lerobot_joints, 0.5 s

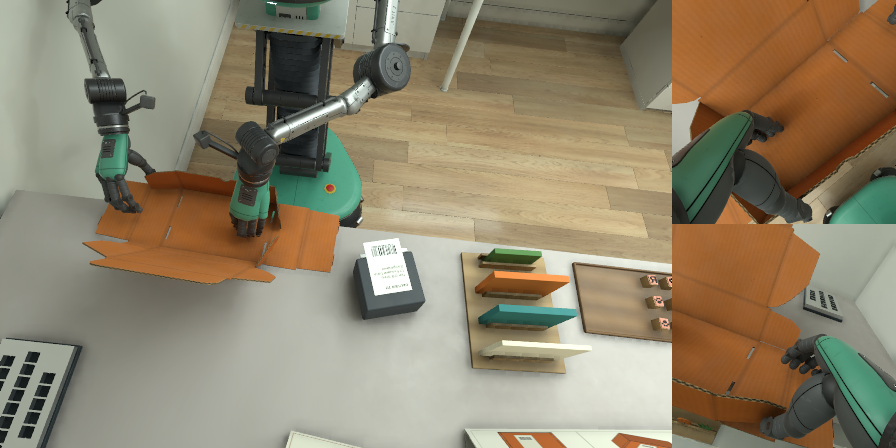R joints 23 63 -36 107 41 -38 54, 534 -260 890, 20 33 -92, 98 -11 17, 74, tips 15 2 124, 21 91 125, 4 91 125, -12 91 121, -27 90 109. L joints 61 7 -56 66 47 -86 37, 534 -26 893, -44 -5 -90, -88 19 43, 96, tips 16 9 123, 21 -105 124, 4 -108 124, -12 -106 121, -28 -103 103. Torso joints 299. Base. Camera 964 166 1689, -45 1 -89, -9 99 6
{"right_j1.pos": 23.4, "right_j2.pos": 62.6, "right_j3.pos": -35.6, "right_j4.pos": 106.8, "right_j5.pos": 40.6, "right_j6.pos": -37.6, "right_j7.pos": 54.0, "right_grip.pos": 77, "right_thumb_x.pos": 14.7, "right_thumb_y.pos": 2.1, "right_thumb_z.pos": 124.4, "right_index_x.pos": 21.1, "right_index_y.pos": 90.6, "right_index_z.pos": 125.4, "right_middle_x.pos": 4.3, "right_middle_y.pos": 91.3, "right_middle_z.pos": 125.4, "right_ring_x.pos": -12.5, "right_ring_y.pos": 91.3, "right_ring_z.pos": 121.2, "right_little_x.pos": -26.9, "right_little_y.pos": 89.5, "right_little_z.pos": 109.0, "left_j1.pos": 61.3, "left_j2.pos": 7.0, "left_j3.pos": -55.6, "left_j4.pos": 65.7, "left_j5.pos": 46.9, "left_j6.pos": -85.8, "left_j7.pos": 36.9, "left_grip.pos": 100, "left_thumb_x.pos": 15.6, "left_thumb_y.pos": 8.7, "left_thumb_z.pos": 123.4, "left_index_x.pos": 21.4, "left_index_y.pos": -105.2, "left_index_z.pos": 124.4, "left_middle_x.pos": 3.8, "left_middle_y.pos": -108.0, "left_middle_z.pos": 124.0, "left_ring_x.pos": -12.4, "left_ring_y.pos": -106.2, "left_ring_z.pos": 121.4, "left_little_x.pos": -27.8, "left_little_y.pos": -103.4, "left_little_z.pos": 102.8, "t1.pos": 298.5, "forward.pos": 0.0, "left.pos": 0.0, "turn_left.pos": 0.0}

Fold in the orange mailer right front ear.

{"right_j1.pos": 33.1, "right_j2.pos": 50.4, "right_j3.pos": -39.3, "right_j4.pos": 101.3, "right_j5.pos": 36.0, "right_j6.pos": -46.1, "right_j7.pos": 52.9, "right_grip.pos": 76, "right_thumb_x.pos": 15.3, "right_thumb_y.pos": 3.3, "right_thumb_z.pos": 124.4, "right_index_x.pos": 21.1, "right_index_y.pos": 90.2, "right_index_z.pos": 125.2, "right_middle_x.pos": 4.3, "right_middle_y.pos": 91.4, "right_middle_z.pos": 125.4, "right_ring_x.pos": -12.5, "right_ring_y.pos": 91.1, "right_ring_z.pos": 121.2, "right_little_x.pos": -28.1, "right_little_y.pos": 92.7, "right_little_z.pos": 107.9, "left_j1.pos": 61.2, "left_j2.pos": 6.0, "left_j3.pos": -55.7, "left_j4.pos": 62.2, "left_j5.pos": 47.7, "left_j6.pos": -85.1, "left_j7.pos": 35.4, "left_grip.pos": 100, "left_thumb_x.pos": 15.6, "left_thumb_y.pos": 10.3, "left_thumb_z.pos": 122.4, "left_index_x.pos": 21.4, "left_index_y.pos": -105.8, "left_index_z.pos": 124.4, "left_middle_x.pos": 3.9, "left_middle_y.pos": -127.9, "left_middle_z.pos": 119.4, "left_ring_x.pos": -12.7, "left_ring_y.pos": -106.9, "left_ring_z.pos": 121.2, "left_little_x.pos": -28.0, "left_little_y.pos": -104.4, "left_little_z.pos": 102.1, "t1.pos": 299.3, "forward.pos": 0.0, "left.pos": 0.0, "turn_left.pos": 0.0}
